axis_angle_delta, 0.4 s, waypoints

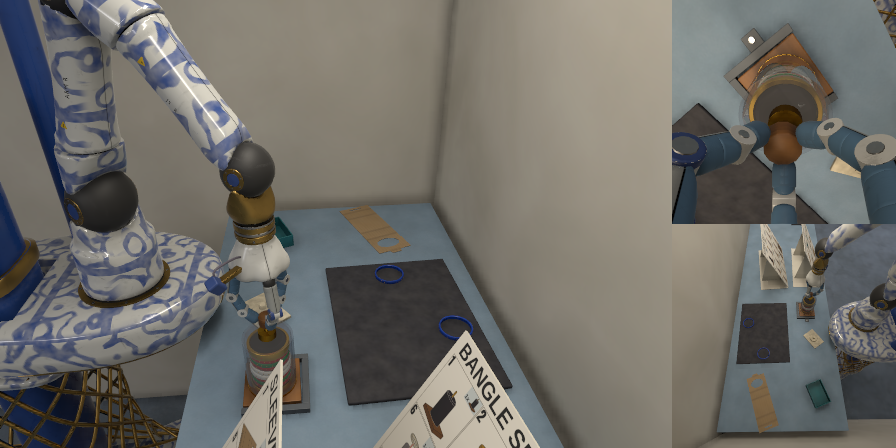R 327 -149 163, 1 -1 -100, -39 92 -1, 22, tips 0 -20 146, 16 9 146, -17 10 146. Base. Camera 395 -754 673, 7 86 -50, 100 -9 -2

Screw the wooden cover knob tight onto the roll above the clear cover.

position: -0.2 0.0 -0.4; gripper: 0.8; thumb: 0.0 0.7 -0.3; index: -1.0 -0.6 -0.5; middle: 1.0 -0.6 -0.5
base: 0.0 0.0 0.0
